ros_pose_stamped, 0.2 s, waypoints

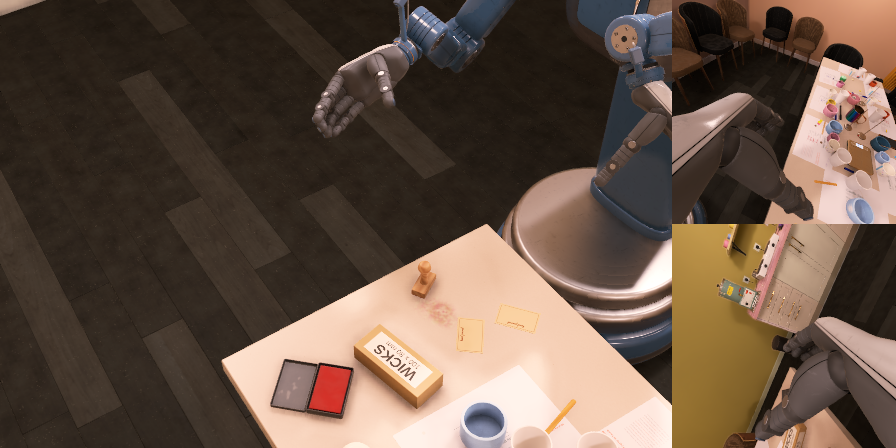R 773 -122 323, 69 73 1, 67 -63 -38, 136, tips 21 -12 176, 30 144 178, 6 145 178, -18 146 173, -40 144 147. L 536 428 369, 65 24 -72, 52 -83 19, 136, tips 21 15 175, 30 -148 177, 6 -149 178, -18 -150 173, -40 -147 146. Camera 1569 1046 1508, -36 -58 -73, -82 57 -5
right_pose: {position: {x: 0.7734, y: -0.1219, z: 0.3226}, orientation: {x: -0.690, y: -0.147, z: -0.584, w: 0.402}}
right_gripper: {position: 0.1355}
right_thumb: {thumb_x: 0.0214, thumb_y: -0.0120, thumb_z: 0.1763}
right_index: {index_x: 0.0298, index_y: 0.1444, index_z: 0.1782}
right_middle: {middle_x: 0.0056, middle_y: 0.1452, middle_z: 0.1779}
right_ring: {ring_x: -0.0177, ring_y: 0.1455, ring_z: 0.1727}
right_little: {little_x: -0.0399, little_y: 0.1441, little_z: 0.1473}
left_pose: {position: {x: 0.5355, y: 0.4275, z: 0.3685}, orientation: {x: -0.882, y: -0.288, z: -0.373, w: 0.015}}
left_gripper: {position: 0.1363}
left_thumb: {thumb_x: 0.0213, thumb_y: 0.0154, thumb_z: 0.1753}
left_index: {index_x: 0.0299, index_y: -0.1484, index_z: 0.1770}
left_middle: {middle_x: 0.0057, middle_y: -0.1490, middle_z: 0.1779}
left_ring: {ring_x: -0.0178, ring_y: -0.1499, ring_z: 0.1726}
left_little: {little_x: -0.0399, little_y: -0.1470, little_z: 0.1459}

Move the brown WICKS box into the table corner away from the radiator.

right_pose: {position: {x: 0.7895, y: -0.0923, z: 0.3084}, orientation: {x: -0.696, y: -0.187, z: -0.571, w: 0.392}}
right_gripper: {position: 0.1178}
right_thumb: {thumb_x: 0.0214, thumb_y: -0.0020, thumb_z: 0.1763}
right_index: {index_x: 0.0298, index_y: 0.1344, index_z: 0.1782}
right_middle: {middle_x: 0.0056, middle_y: 0.1352, middle_z: 0.1779}
right_ring: {ring_x: -0.0177, ring_y: 0.1355, ring_z: 0.1727}
right_little: {little_x: -0.0397, little_y: 0.1389, little_z: 0.1504}
left_pose: {position: {x: 0.5348, y: 0.4281, z: 0.3682}, orientation: {x: -0.882, y: -0.288, z: -0.373, w: 0.015}}
